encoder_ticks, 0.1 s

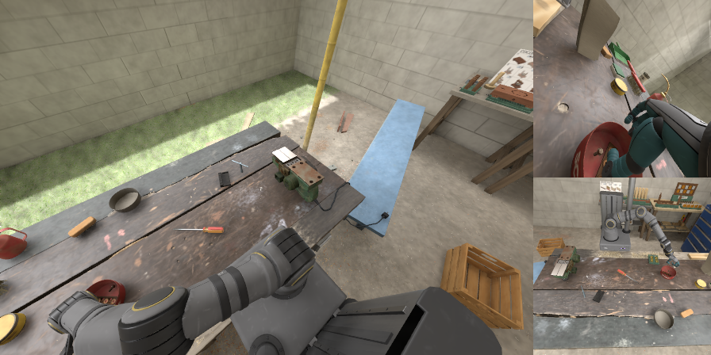R joints -88 62 -38 76 -117 -13 154, 349 546 885, 7 9 -99, 66 74 12, 30, tips 13 10 91, 13 68 92, 5 37 62. Torso joints 594. Base. Head -38 52. Camera -1 114 1559, 49 -39 -78, -62 -78 0
1048,2754,1620,2912,715,1900,3804,30,13,10,91,13,68,92,5,37,62,594,0,0,2048,1612,2634

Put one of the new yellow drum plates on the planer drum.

1092,2605,1855,3081,768,2199,3860,30,13,10,91,13,69,92,5,37,62,594,0,0,2048,1613,2634
